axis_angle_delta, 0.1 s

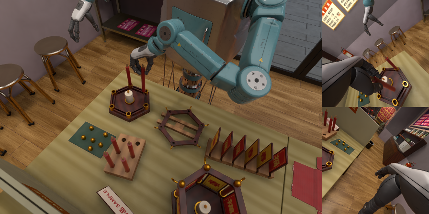R 400 -380 1035, 0 0 -100, 100 0 0, 96, tips 15 -12 123, 24 105 124, 6 106 125. L 390 -27 1013, 0 0 -100, -46 89 0, 10, tips 15 -33 124, 24 -58 125, 7 -58 125. Base. Camera 762 377 1500, -47 -38 -80, -66 75 3

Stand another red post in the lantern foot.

right index: 0.0 0.0 0.0; middle: 0.0 0.0 0.0
left position: -3.0 -2.3 -1.6; rotation: -0.46 0.84 -0.29 0.2; gripper: 0.0; thumb: 0.0 -0.3 -0.1; index: 0.0 0.2 -0.1; middle: 0.0 0.1 0.0
